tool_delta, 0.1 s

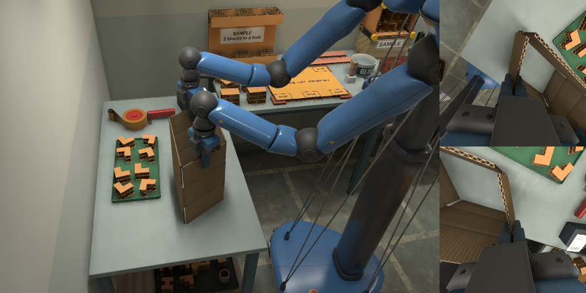R -83 795 1085, 0 100 0, -68 0 73, 8. L -26 796 826, 0 100 0, -68 0 73, 8. Base. Camera 1048, 2 66 75, 100 -3 0

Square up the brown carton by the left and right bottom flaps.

R500500499500500532499 L499500499500500532499 B500500500
